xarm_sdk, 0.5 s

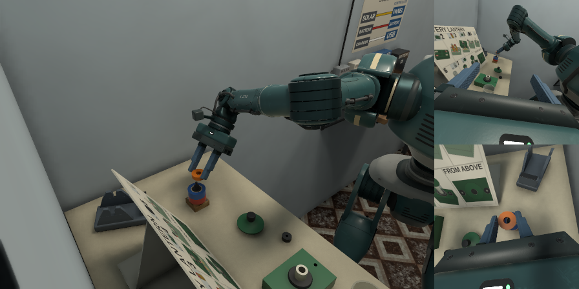R 348 -536 120, 65 -10 -76, -17 -99 -1, 37. L 441 48 273, -25 -97 -7, -97 24 7, 110. Base. Camera 835 -157 607, -70 -46 -55, -55 84 -1
right.set_servo_cartesian([348.1, -535.6, 120.2, -179.2, -40.9, -10.2])
right.set_gripper_position(284)
left.set_servo_cartesian([441.2, 47.6, 273.2, 134.7, -84.4, -59.0])
left.set_gripper_position(850)
base.move(0.0, 0.0, 0.0)

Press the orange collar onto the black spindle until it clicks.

right.set_servo_cartesian([350.2, -543.7, 104.6, -180.3, -40.4, -10.5])
right.set_gripper_position(0)
left.set_servo_cartesian([441.1, 47.5, 273.3, 134.9, -84.4, -59.2])
